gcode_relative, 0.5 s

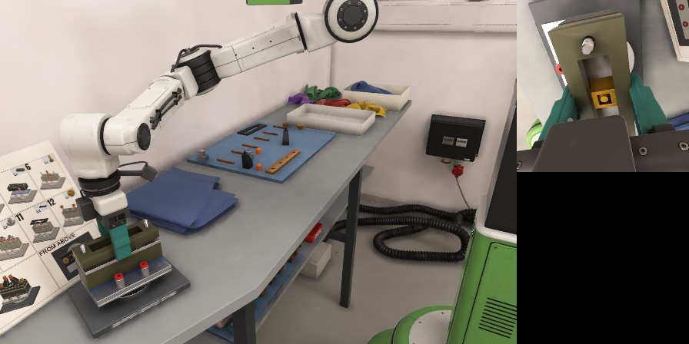R 595 521 964, -1 -1 -100, 95 -32 -1, 56. Base. Camera 36 898 1397, 47 -77 -42, -86 -51 -3

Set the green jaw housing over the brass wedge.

G91 G1 X0.1 Y-0.4 Z-4.8 A0.0 B0.0 C0.0 S52.8
